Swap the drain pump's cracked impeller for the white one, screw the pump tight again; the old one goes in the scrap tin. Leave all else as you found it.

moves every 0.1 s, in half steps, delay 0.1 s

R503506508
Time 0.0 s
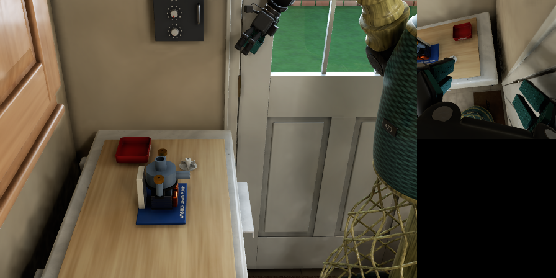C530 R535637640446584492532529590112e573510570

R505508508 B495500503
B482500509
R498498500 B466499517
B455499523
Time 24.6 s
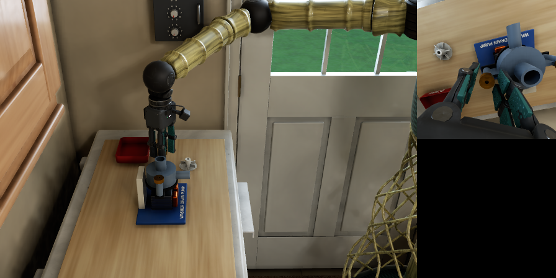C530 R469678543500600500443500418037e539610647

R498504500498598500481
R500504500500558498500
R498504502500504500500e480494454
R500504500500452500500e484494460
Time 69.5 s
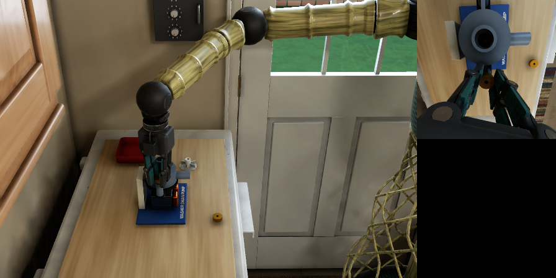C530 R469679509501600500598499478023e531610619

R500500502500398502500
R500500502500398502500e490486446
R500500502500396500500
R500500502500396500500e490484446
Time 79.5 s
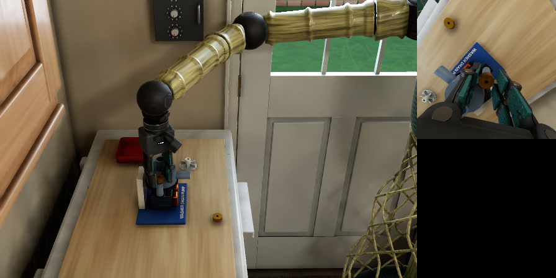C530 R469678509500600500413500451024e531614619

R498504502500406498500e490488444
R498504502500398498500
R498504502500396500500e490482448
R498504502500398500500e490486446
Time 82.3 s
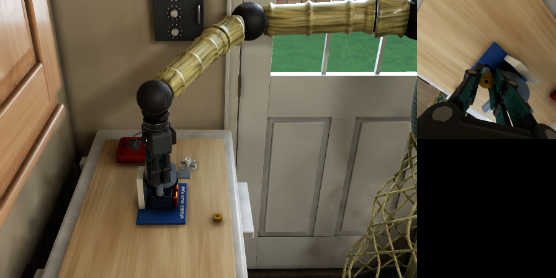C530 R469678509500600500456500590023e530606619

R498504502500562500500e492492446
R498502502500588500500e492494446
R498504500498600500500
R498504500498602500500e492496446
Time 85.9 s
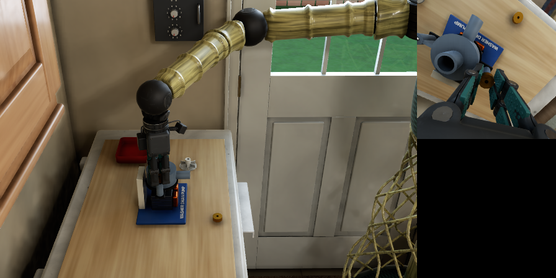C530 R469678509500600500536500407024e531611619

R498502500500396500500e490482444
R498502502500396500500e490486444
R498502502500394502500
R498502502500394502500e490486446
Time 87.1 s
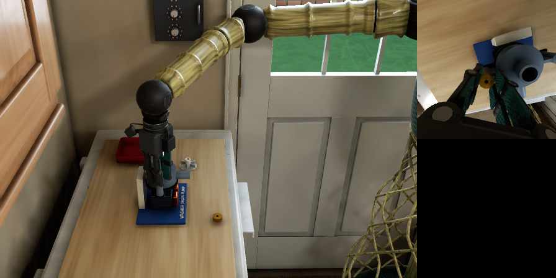C530 R469678509500600500543500590024e531608619

R498502502500398500500
R500504502500426500500e492488450
hold
R498502502500494498500
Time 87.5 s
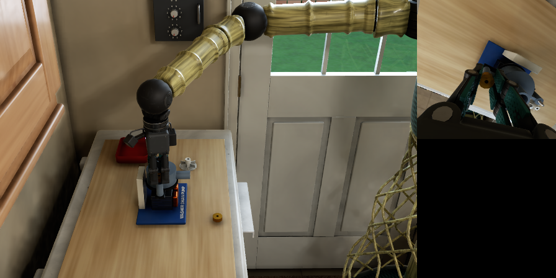C530 R469677509500600500476500597024e530607619

hold
hold
R500488500
R504472500
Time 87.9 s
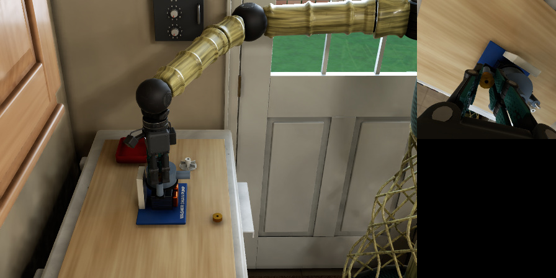C530 R469677509500600500473500596024e530607619

R522472490498502500500
R542488476498504500500e492490448
R558518466500508500500e492502440
R564546462500510498500e492512432
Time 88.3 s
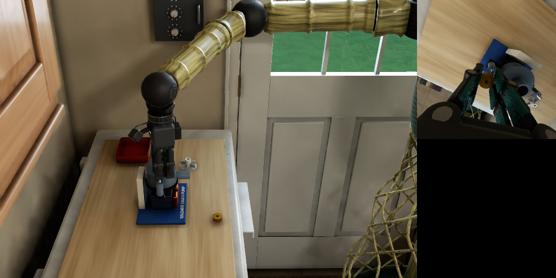C530 R474671506500600500475500597024e530604620

R564564464500512498500e493522426
R560572466500514500500e495528426
R556580468500514500500e495532420
R548584472498514498500e497534422
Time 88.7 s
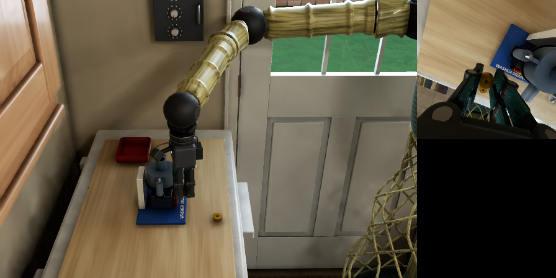C530 R488683498500600500483500599024e531610618

R536586480500512498500e499536422
R526582486500508500500e499532422
R516572492500506500500e500530430
R508560496e500524434
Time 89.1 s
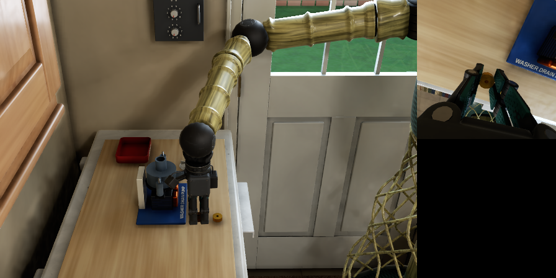C530 R497700493500600501492499600024e531619613

R502546500e498516434
R500530502e498508442
R500516502
hold
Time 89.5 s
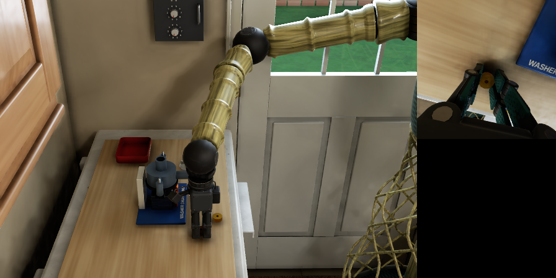C530 R498710492501600500493500600024e532624611

hold
R498504502498500500516
hold
R498504502500500500500
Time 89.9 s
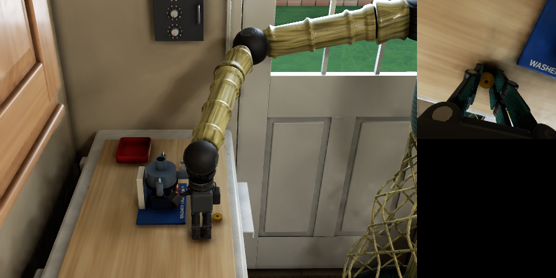C530 R498711492500600500493500600025e532624612

hold
R500494500
R500476502
R498456504500500502535e490472454
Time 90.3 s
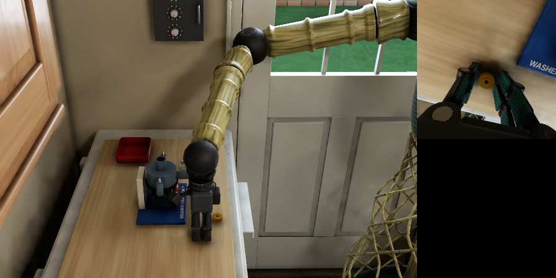C530 R498710492500600500493500600040e532624611

R494440508500502504500e490466460
R486426518498504510500e488456470
R476416532498504516500e488444484
R468418544500506522500e490442492
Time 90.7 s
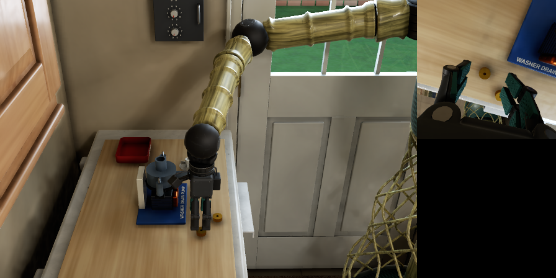C530 R497697494496600500495500600076e532617616

R458422554500508528500e490440492
R450430562500510532500e492444494
R446436566500510534500e494448496
R446442570502510534500e496458496
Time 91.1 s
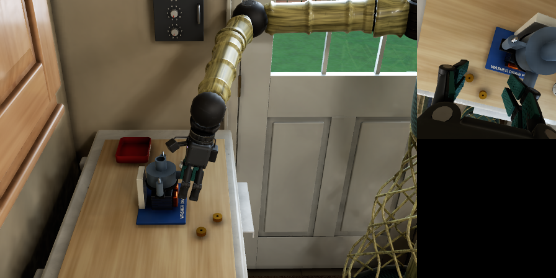C530 R489680504476597500500500600075e532606628

R448452570502510532500e496466492
R450458562502508528500e494468484
R456470554502508524500e490472472
R466480542502506518500e488480466
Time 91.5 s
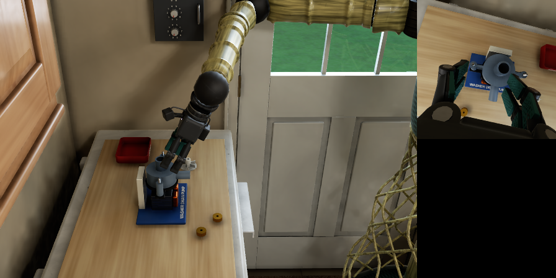C530 R477668518453588503507500600075e535600640

R476488532502504512500
R484494520502502506500
R492502510
hold
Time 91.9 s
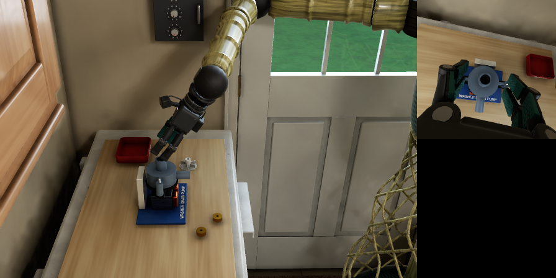C530 R472664525445583506511500599075e537598645

hold
hold
R494518502500500500475
R488534502
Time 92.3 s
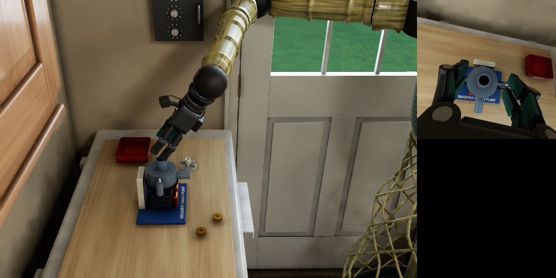C530 R472664525445583506511500599075e537597645

R484548504e478512436
R482550504e478516434
R488544504e478512434
R490530502e480504440
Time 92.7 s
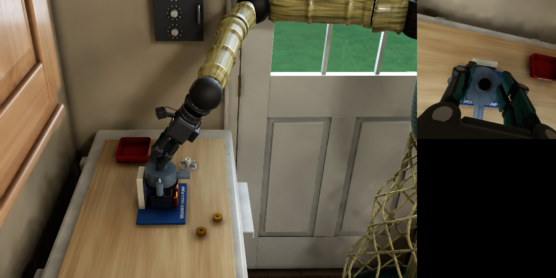C530 R469673526445583506511500599050e536601643

R494520502
R496512500
R498508502
R498506502
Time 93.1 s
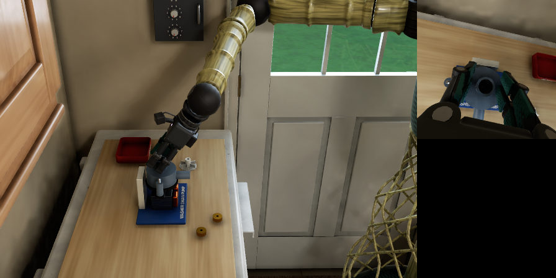C530 R468676526445583506511500599050e536603642

R498504502500500500470
hold
hold
hold
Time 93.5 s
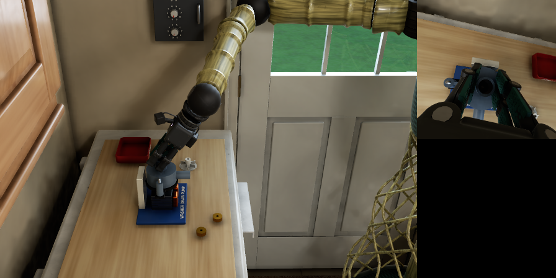C530 R468676526445583506511500599031e536603642

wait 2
R498490502
R500472500
R500452500e482470452
R500438498e480466446
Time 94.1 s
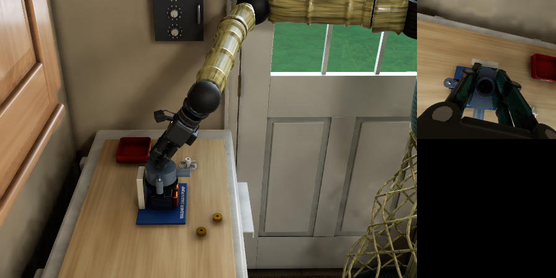C530 R468673526445583506511500599031e536601643

R500430480e476462432
R500430456e471460410
R505442422e465466382
R507464406498500500500e463474358
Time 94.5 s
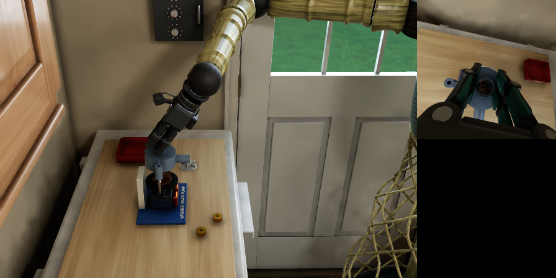C530 R468658521445583506511499599031e535595640

R507486398e463484342
R505504398e469494336
R505526402e475500332
R505546406e483514336
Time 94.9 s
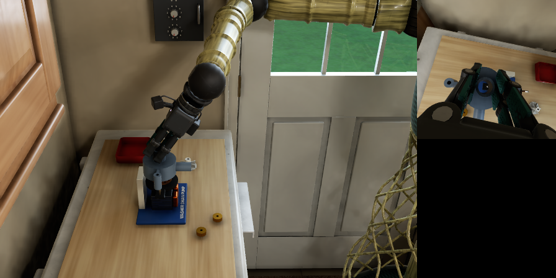C530 R470654500445583506511500599031e530594622

R505562418e491528350
R504580432e497536360
R502596452e501540372
R502602464e505546384
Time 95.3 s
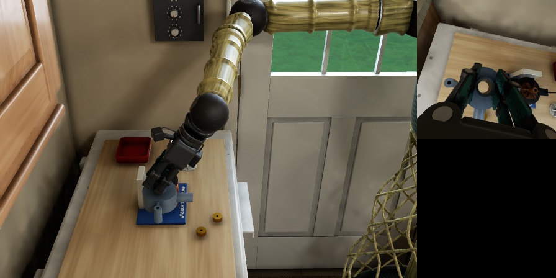C530 R471666482445583506511500599031e528600604

R500600478e509548400
R500596486e511548408
R500584496e511542418
R500570500
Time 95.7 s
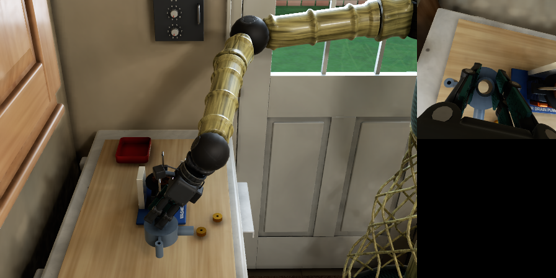C530 R472686475445583506511500599031e529611595

R498550502
R498536502
R498518504
hold
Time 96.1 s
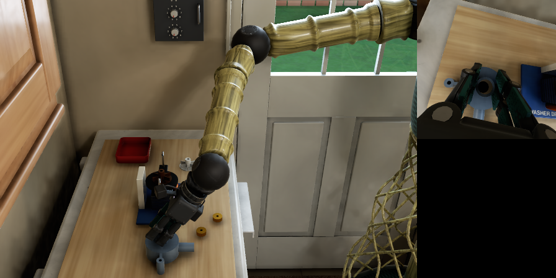C530 R472698475445583506511500599031e530616592

hold
R498506504500500500521
hold
hold
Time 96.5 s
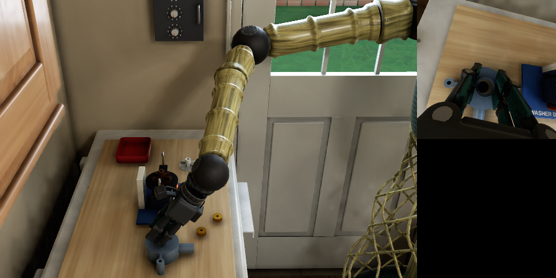C530 R472698475445583505511501599033e530616592

hold
R498500502
R500484502e502494438
R500466504500500500528e500484442
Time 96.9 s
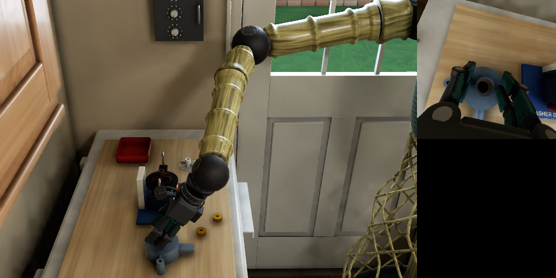C530 R472698475445583506511500599052e530616592

R498448508e498470448
R498436516e496462456
R500432540e496462484
R498436568e496462508
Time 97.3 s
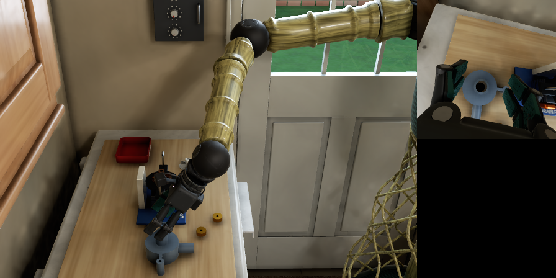C530 R472687476444583506511500599080e529611596

R495450588e496460520
R497462598e498466528
R497472602e500474530
R495478604e504478534
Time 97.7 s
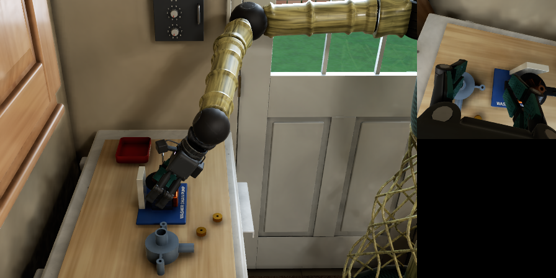C530 R472675493444583505510501599080e529604614

R497484602e504478528
R497488596e504476524
R497494582e502486512
R496494568e498484496
